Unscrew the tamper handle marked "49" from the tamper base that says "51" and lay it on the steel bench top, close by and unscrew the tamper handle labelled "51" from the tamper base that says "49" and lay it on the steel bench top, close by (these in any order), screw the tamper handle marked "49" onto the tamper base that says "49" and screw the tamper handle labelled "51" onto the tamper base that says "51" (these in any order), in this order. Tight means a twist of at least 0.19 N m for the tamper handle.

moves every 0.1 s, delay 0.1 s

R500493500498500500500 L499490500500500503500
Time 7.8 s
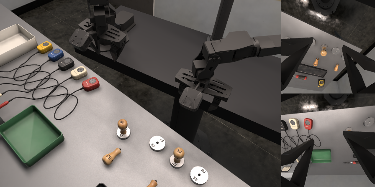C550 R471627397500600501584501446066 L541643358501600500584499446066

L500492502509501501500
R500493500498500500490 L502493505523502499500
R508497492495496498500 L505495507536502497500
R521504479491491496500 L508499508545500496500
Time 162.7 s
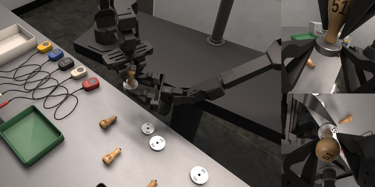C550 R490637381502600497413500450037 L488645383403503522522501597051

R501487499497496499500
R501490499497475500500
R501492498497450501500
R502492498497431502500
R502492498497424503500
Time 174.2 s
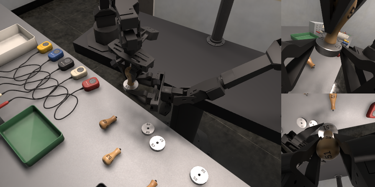C550 R491637381501600497439503580026 L488646383403503522522501597051

R500494499499579497500
R500494499499579497500
R500494499499579497500
R500493499499580497500
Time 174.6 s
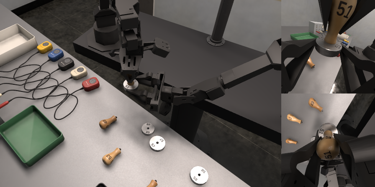C550 R491637381501600497513503599026 L488646383403503522523501597051

R501493499499580497500
R501493499499580497500
R501493499499579496500
R501493498499579496500
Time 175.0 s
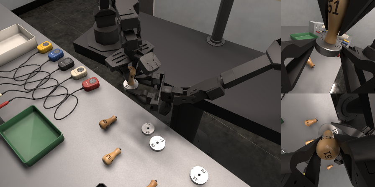C550 R491637381500600497591501542026 L488646383403503523523501597051

R502493498499579496500
R502493498499579496500
R503493498499579496500
R503493498499579496500
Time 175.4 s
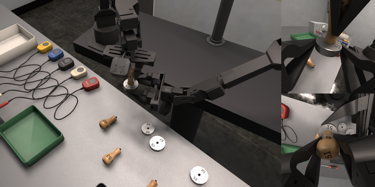C550 R490637381500600497590499457026 L488646383403503523523501597051

R503493498499579496500
R504493498498579496500
R504493498498579496500
R504492498498579496500
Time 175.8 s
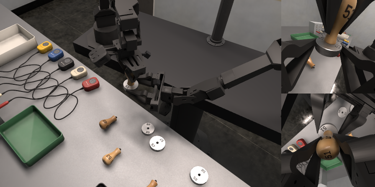C550 R490637380500600497523498403026 L488646383403503522522501597051

R504492498498579496500
R504492498498579496500
R504492499498575496500
R504492499497554497500
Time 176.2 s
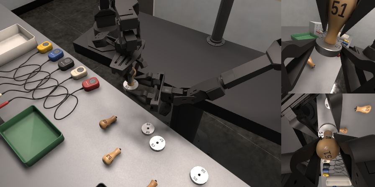C550 R490637380500600498439498421026 L488646382403503522522501597051

R503492499497530497500
R503492499497511498500
hold
R503492500498501499511
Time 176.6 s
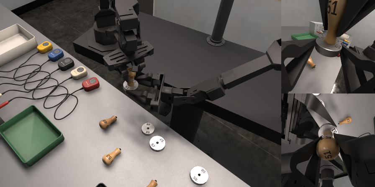C550 R491637380500600497415499448026 L488646382403504522522501598051

hold
hold
hold
R502492499498496499500
R501492499498475500500
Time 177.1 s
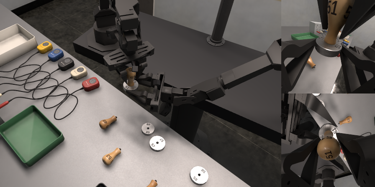C550 R491637380500600497414499449037 L488646382403504522522501598051

R500493499498451501500
R500493498498432502500
R501493498498424502500
R501493498498421502500
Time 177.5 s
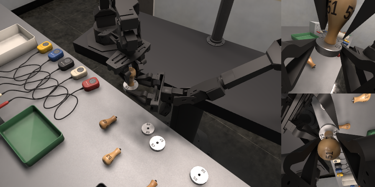C550 R491637380501600497452498413037 L488646382403504522522501598051

R501494498498420502500
R502494498498420503500
R502494498498421503500
R502493498498421503500
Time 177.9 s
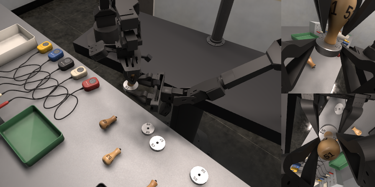C550 R491637380501600497538497408037 L488646382403504522522501598051

R502493499498420502500
R501494499498420502500
R501494500498420502500
R501494500498421502500
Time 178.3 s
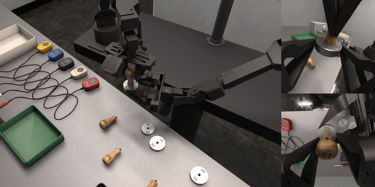C550 R491637380500600497596499472037 L488646382403504522522501598051

R500494500498421503500
R500494500498421503500
R500494500498421503500
R501493500498421502500
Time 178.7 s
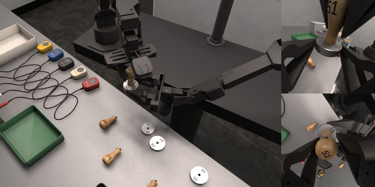C550 R491637380500600497582501557037 L488646382403504522522501598051

R501493500498421502500
R501493500498421502500
R500493499497421502500
R500493499497421502500
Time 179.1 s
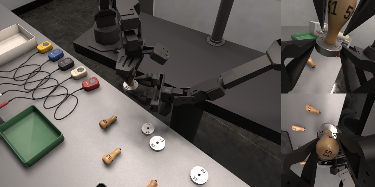C550 R491637380500600497508503600037 L488646382403504522522501598051

R501493498497421502500
R500492499497421503500
R500491499497421503500
R500491499497421503500
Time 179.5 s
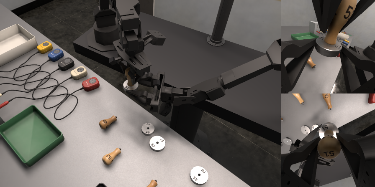C550 R491637380500600497428502569037 L488646382403504522522501598051

R501491498497426502500
R501491498497446501500
hold
hold
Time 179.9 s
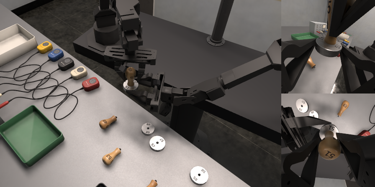C550 R491637380500600497400500501037 L488646382403504522522501598051

hold
R500491498497499500463
hold
hold
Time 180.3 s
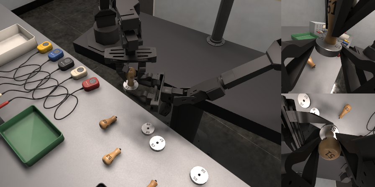C550 R491637380500600497400500496027 L488646382403504522522501598051

R500491498498499499500
R500489499497513498500
R500485501497536496500
R500482502497560494500
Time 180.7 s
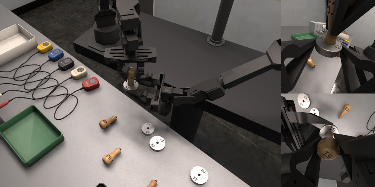C550 R491637380500600497400501508027 L488646382403504522522501598051

R499482503497574493500
R499481503497578492500
R499481502497580492500
R499481502497580492500
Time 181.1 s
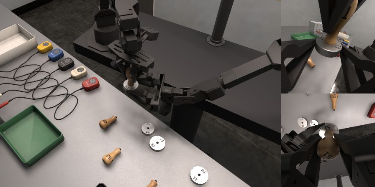C550 R491637380502600497439504579027 L488646382403504522522501597051

R499481502498580493500
R499481502499580494500
R498481502499580494500
R498481502499580494500
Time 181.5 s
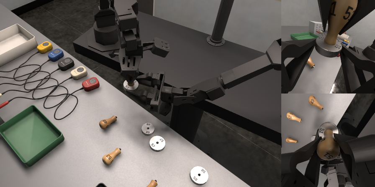C550 R491637380503600496513503599026 L488646383403504522522500597051

R498481502499580494500
R499481502499581494500
R499481501499581494500
R499481501499581494500
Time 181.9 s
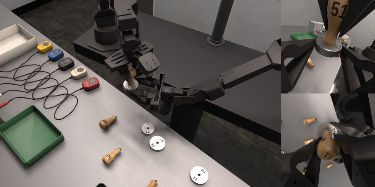C550 R491637380503600496591499542026 L488646382403503522522499598051

R500481501499580494500
R500481501499580494500
R501481501499579494500
R501481501498579494500
